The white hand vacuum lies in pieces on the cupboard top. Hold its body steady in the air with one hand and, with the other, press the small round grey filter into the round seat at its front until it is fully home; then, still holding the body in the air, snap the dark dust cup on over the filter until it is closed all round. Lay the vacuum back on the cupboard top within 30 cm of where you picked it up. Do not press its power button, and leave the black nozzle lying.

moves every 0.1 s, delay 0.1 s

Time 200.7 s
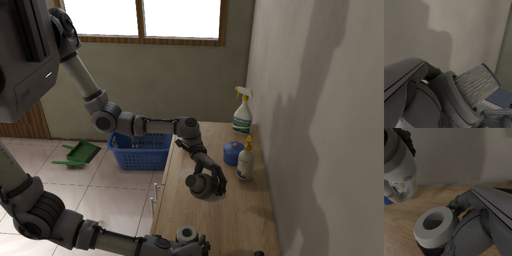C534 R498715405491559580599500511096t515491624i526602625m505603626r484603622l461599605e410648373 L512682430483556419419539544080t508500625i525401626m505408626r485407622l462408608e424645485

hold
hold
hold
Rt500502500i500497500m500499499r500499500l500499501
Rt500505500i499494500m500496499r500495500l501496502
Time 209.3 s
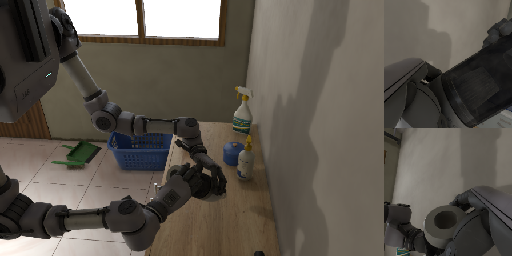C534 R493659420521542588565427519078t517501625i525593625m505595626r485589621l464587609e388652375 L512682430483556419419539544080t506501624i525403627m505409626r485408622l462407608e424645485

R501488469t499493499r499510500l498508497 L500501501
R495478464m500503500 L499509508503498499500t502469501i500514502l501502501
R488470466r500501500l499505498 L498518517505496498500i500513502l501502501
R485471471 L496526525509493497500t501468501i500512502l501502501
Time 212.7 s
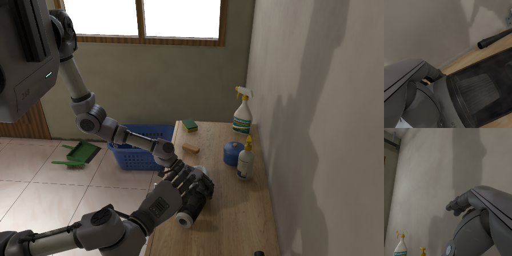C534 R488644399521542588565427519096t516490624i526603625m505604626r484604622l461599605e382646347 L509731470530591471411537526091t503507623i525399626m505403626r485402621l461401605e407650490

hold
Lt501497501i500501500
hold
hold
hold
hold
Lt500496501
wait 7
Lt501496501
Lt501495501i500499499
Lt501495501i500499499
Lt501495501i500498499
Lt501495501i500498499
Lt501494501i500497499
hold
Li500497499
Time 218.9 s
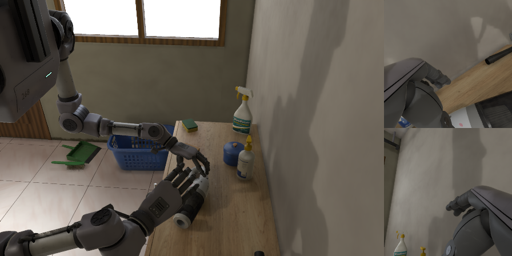C534 R488644399521542588565427519096t516490624i526603625m505604626r484604622l461599605e382646347 L503706476529591471411537526096t515510624i525401626m505396626r484396622l461399604e389652493

hold
hold
hold
hold
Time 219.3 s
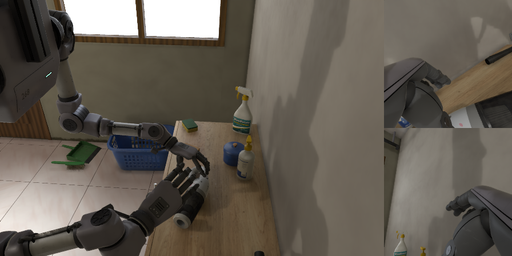C534 R488644399521542588565427519096t516490624i526603625m505604626r484604622l461599605e382646347 L503706476529591471411537526096t515510624i525401626m505396626r484396622l461399604e389652493

done
